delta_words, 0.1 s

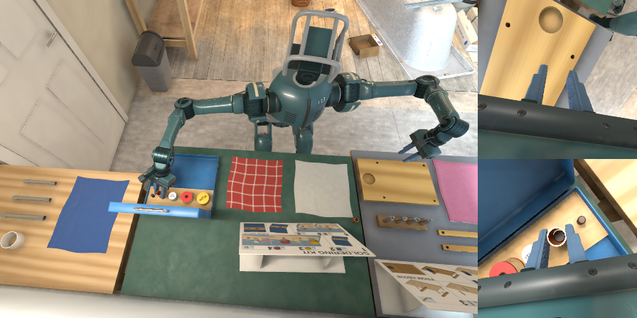R -355 987 330, -25 86 -44, -87 0 49, 24. L 690 909 466, -26 96 -5, -15 1 99, 30. Base. Camera 1899, -1 89 45, 100 1 0

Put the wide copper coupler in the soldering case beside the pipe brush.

R down 8 tipaway 0 close 6 L right 0 B500500500
